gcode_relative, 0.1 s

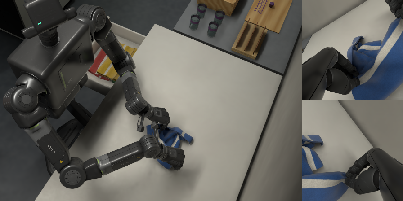R 553 -23 871, 6 3 -100, 89 45 7, 0, tips 18 36 125, 21 50 125, 7 50 126, -12 47 121, -27 49 109. L 425 101 846, 6 3 -100, -88 -47 -7, 2, tips 15 -34 125, 21 -51 126, 1 -50 127, -13 -47 122, -27 -49 109. Base. Camera 647 -560 2287, -20 46 -87, 89 46 4

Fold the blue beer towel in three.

T2 G91 G1 X1.0 Y3.8 Z5.7 A0.0 B0.0 C-1.2 S0.0
